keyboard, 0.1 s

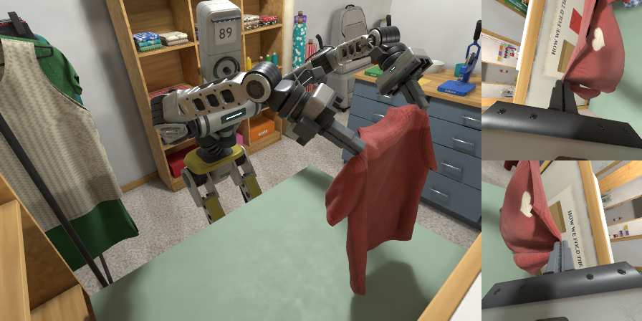R 192 273 416, 79 51 -34, 34 -83 -44, 2. L 388 272 568, 15 51 -85, -34 83 44, 2. Base. Camera 1523, -4 57 82, 100 7 0

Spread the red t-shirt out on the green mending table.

R> d4 f4 s6 k1 l1 x2 L> d4 f4 s4 x2
